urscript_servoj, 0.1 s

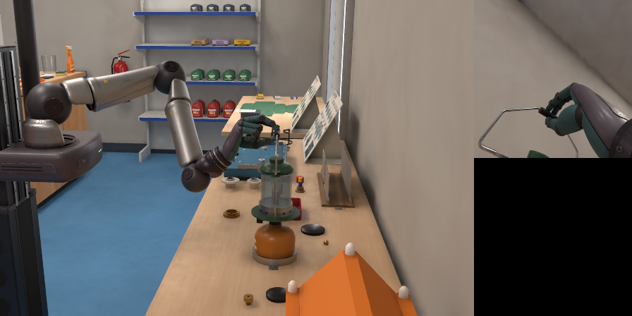R joints -37 82 -50 104 47 -99 44, 654 -19 342, 100 -1 5, -5 -2 100, 9, tips 14 32 125, 23 56 126, 6 56 125, -10 43 56, -22 42 50. Torso joints 764. Base. Camera 679 -1325 632, -9 96 -27, 100 9 0
servoj([-0.6394, 1.4271, -0.8644, 1.8094, 0.8276, -1.7319, 0.7701])
rq_move(231)
set_thumb([0.014, 0.032, 0.125])
set_index([0.023, 0.056, 0.126])
set_middle([0.006, 0.056, 0.125])
set_ring([-0.010, 0.043, 0.056])
set_little([-0.022, 0.042, 0.050])
set_torso([0.764])
set_base([0.000, 0.000, 0.0000])

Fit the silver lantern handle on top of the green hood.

servoj([-0.6384, 1.4309, -0.8616, 1.8084, 0.8300, -1.7349, 0.7699])
rq_move(255)
set_thumb([0.015, 0.046, 0.121])
set_index([0.022, 0.050, 0.123])
set_middle([0.006, 0.050, 0.122])
set_little([-0.021, 0.041, 0.051])
set_base([0.000, 0.000, -0.0004])
